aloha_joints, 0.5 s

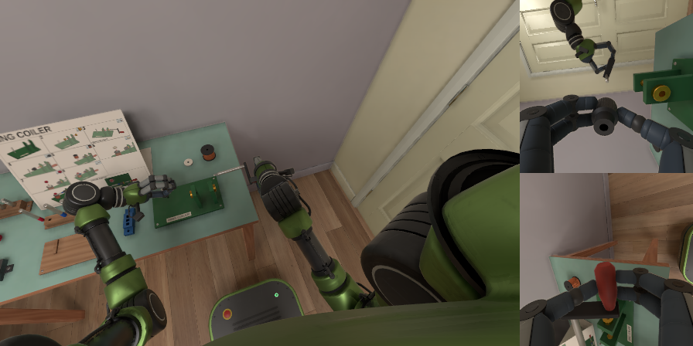R joints -20 -19 139 -24 -54 -158, 469 -147 151, 49 -1 -87, -87 1 -49, 17, tips 0 -17 128, 12 17 129, -12 18 129. L joints 17 10 100 54 -108 -94, 513 124 185, 0 -100 -1, 20 1 -98, 21, tips 0 19 129, 12 -19 131, -12 -19 130. Torso joints 600. Base. Camera 100 -22 792, 51 -17 -84, -32 -95 0
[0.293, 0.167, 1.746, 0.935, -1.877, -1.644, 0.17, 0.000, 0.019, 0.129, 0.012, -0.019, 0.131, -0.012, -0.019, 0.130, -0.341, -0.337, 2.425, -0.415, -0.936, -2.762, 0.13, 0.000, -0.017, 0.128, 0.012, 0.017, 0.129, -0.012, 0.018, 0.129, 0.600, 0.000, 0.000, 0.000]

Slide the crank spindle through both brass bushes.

[0.308, 0.150, 1.620, 0.905, -1.802, -1.772, 0.05, 0.000, 0.013, 0.126, 0.012, -0.012, 0.128, -0.012, -0.013, 0.127, -0.270, -0.407, 2.316, -0.415, -0.751, -2.719, 0.02, 0.000, 0.001, 0.116, 0.012, 0.003, 0.122, -0.012, 0.004, 0.122, 0.600, 0.000, 0.000, 0.000]
